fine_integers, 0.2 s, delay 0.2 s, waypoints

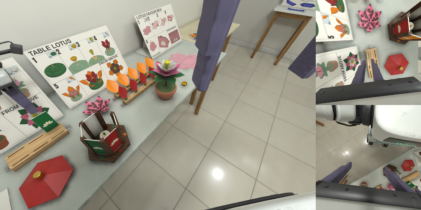R 263 -155 448, 0 0 -100, 0 100 0, 128. L 542 385 168, -1 0 -100, -77 -63 1, 22. Base. Camera 148 -14 543, 65 -12 -75, -18 -98 0
26307,-15525,44829,6,31415,9,12800,54190,38506,16798,28344,-13406,-99,2180,0,0,0

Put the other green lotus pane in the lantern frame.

26264,-15482,44867,4,31420,7,12800,54496,38843,16809,28499,-13411,-29,2180,-1,-2,1
